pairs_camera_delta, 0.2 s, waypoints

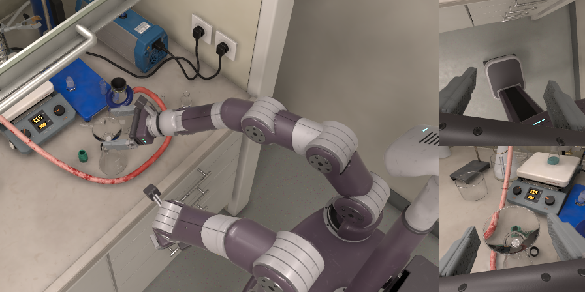R -290 -47 1630, -92 8 38, 12 -88 47, 94. L -83 192 1325, 1 24 97, 89 -44 10, 94. Camera 1564, 6 -53 -84

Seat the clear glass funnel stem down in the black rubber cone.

R: position x=-32 y=+5 z=+14 rotation rx=-0.1 ry=+0.5 rz=+0.3 | L: position x=+0 y=+0 z=+0 rotation rx=+0.0 ry=+0.0 rz=+0.0
